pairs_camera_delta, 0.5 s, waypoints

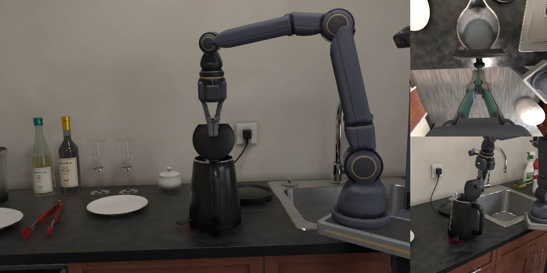R 21 -17 1049, 3 96 29, 100 -4 1, 0. Camera 434, -3 -99 -15

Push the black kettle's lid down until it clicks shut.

position x=+0 y=+5 z=+72 grip=+1
